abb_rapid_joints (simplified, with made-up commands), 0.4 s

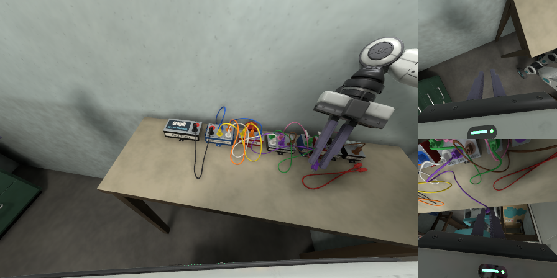R joints 95 64 -96 92 127 -105 67, 346 -296 998, -52 35 -78, -56 -83 0, 14. L joints 115 84 -98 84 95 -98 -24, 424 548 1048, 15 -7 -99, -43 -90 0, 21. Torso joints 373. Base. Head -2 50. Camera 147 -3 1338, 65 -3 -76, -4 -100 0
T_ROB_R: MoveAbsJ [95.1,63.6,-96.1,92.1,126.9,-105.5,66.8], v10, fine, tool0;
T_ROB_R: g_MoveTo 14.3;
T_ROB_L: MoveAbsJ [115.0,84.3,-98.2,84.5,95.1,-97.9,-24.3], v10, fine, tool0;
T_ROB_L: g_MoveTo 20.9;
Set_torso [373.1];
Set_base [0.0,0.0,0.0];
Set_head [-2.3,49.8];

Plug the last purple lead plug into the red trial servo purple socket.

T_ROB_R: MoveAbsJ [95.3,63.6,-96.0,92.3,126.7,-105.6,66.8], v10, fine, tool0;
T_ROB_R: g_MoveTo 0.0;
